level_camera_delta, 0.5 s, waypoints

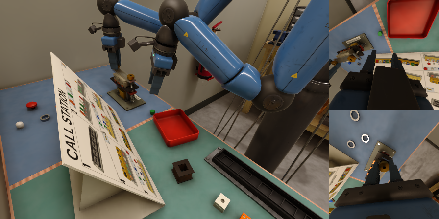R -196 298 708, 0 100 0, 16 0 99, 29. L -23 281 508, -22 97 9, 14 12 -98, 45. Base. Camera 440, 3 60 80, 100 -5 0

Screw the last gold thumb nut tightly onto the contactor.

R500502499500610500471 L499500500 B500500500
